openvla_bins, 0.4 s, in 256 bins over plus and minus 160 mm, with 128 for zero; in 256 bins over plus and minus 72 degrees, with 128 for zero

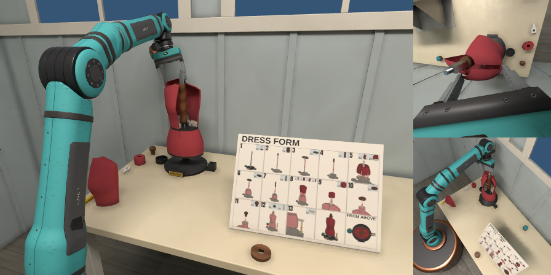R -137 -243 1132, 25 95 18, -96 22 16, 86. Base. Camera 582, -2 -93 -37

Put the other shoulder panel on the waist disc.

128 134 131 128 128 128 177 128 128 128
